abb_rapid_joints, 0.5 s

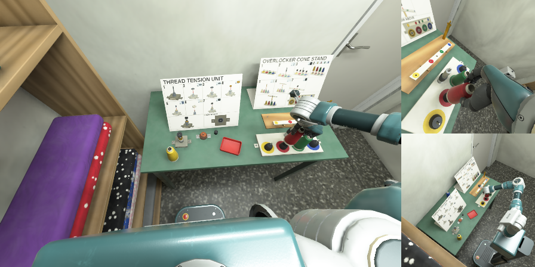R joints 93 77 -126 102 -130 78 -50, 417 -497 174, 0 0 -100, 0 -100 0, 35, tips 15 21 124, 24 71 126, 6 70 125, -10 42 56, -22 41 51. Torso joints 833. Base. Head -5 60. Camera 119 -12 757, 50 -4 -87, -9 -100 0
MoveAbsJ [92.6,77.1,-125.9,102.3,-130.4,78.4,-49.6], vmax, fine, tool0;
g_MoveTo 34.7;
Set_thumb [14.7,20.7,124.3];
Set_index [23.9,70.8,125.7];
Set_middle [5.7,70.0,124.9];
Set_ring [-9.7,42.3,56.0];
Set_little [-21.9,41.4,51.0];
Set_torso [832.8];
Set_base [0.0,0.0,0.0];
Set_head [-5.0,60.1];

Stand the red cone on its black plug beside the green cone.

MoveAbsJ [87.7,74.2,-126.8,99.1,-132.3,73.5,-45.1], vmax, fine, tool0;
g_MoveTo 19.7;
Set_thumb [15.8,32.6,122.2];
Set_index [23.2,64.0,123.9];
Set_middle [5.6,65.6,123.5];
Set_ring [-9.8,42.5,55.7];
Set_little [-21.3,40.5,51.8];
Set_base [0.0,-0.2,0.0];
Set_head [-4.9,60.0];
